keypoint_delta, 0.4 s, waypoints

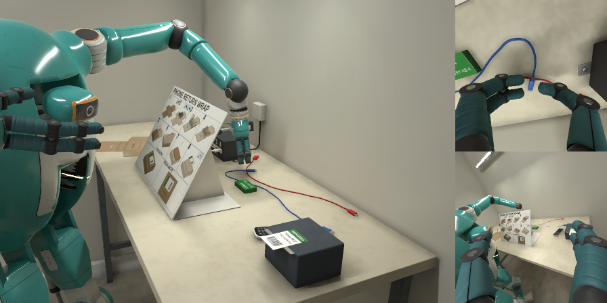R -236 136 548, 54 9 84, 80 27 -54, 126, tips 0 -75 146, 12 74 147, -12 74 147. L 58 460 1247, 12 99 2, -8 -1 100, 19, tips 0 19 130, 12 -18 131, -12 -18 131. Base. Camera 497, 0 32 95, 100 -1 0

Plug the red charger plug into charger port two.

R500500500 L525529506519498490511497499t500500500i500500500m500500501 B500500500
